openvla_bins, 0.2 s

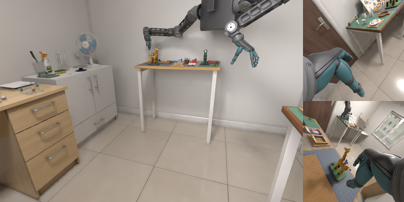R -21 -564 1765, 5 98 20, 13 20 -97, 35, tips 15 13 124, 15 81 125, 6 43 74, -10 40 66. L 536 -218 965, -5 94 34, -72 -27 63, 96, tips 15 12 123, 21 -106 124, 4 -106 125, -13 -107 122. Base. Camera 1063, -3 -94 -34

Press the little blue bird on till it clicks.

118 114 144 128 128 128 92 128 128 128 128 128 128 128 128 128 128 128 128 128 128 128 128 128 128 255 128 128 128 128 128 128 128 128 128 128 128 128 128 128 128
